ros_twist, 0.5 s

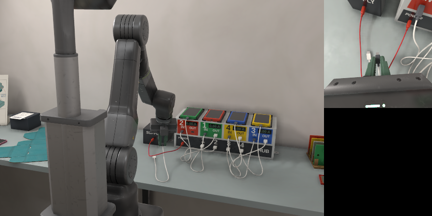R 539 -4 78, 32 14 -94, 38 -93 -1, 11. Base. Camera -848 -440 641, 92 29 -27, 31 -95 1

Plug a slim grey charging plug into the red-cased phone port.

twist: {linear: {x: 0.044, y: -0.097, z: 0.177}, angular: {x: -0.01, y: -0.02, z: -0.26}}
gripper: {position: 0.000}
cmd_vel: {linear: {x: 0.000, y: 0.000}, angular: {z: 0.000}}
